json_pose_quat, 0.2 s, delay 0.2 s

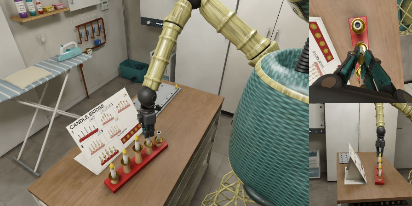R 571 74 181, 0 1 -100, -82 58 0, 15. Base. Camera 142 716 947, 42 -69 -60, -86 -51 -1
{"arm": {"position": [0.571, 0.074, 0.181], "rotation": [0.002, -0.459, 0.888, 0.002], "gripper": 0.015}, "base": [0.000, 0.000, 0.000]}

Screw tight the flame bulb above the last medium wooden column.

{"arm": {"position": [0.571, 0.074, 0.182], "rotation": [0.000, -0.038, 0.999, 0.002], "gripper": 0.000}}
